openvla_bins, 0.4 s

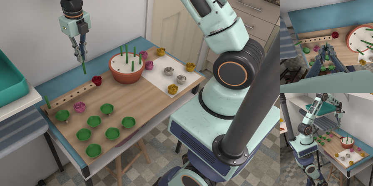R -236 -148 957, -3 69 72, 64 -54 55, 8. Base. Camera 1586, 3 -70 -72

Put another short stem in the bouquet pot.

174 80 156 127 131 130 1 128 128 128
